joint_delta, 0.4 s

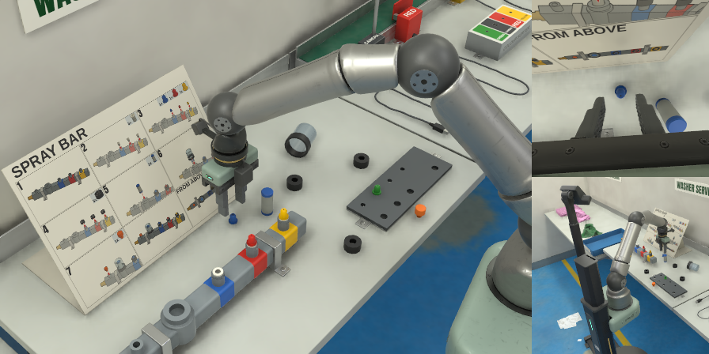R joints -13 38 2 83 -1 59 27, 611 148 56, 0 0 -100, -20 -98 0, 39. Torso joints 462. Base. Camera 47 1017 1047, 36 -65 -67, -87 -49 0

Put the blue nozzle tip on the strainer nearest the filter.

R500522499518499460500500 B500500500
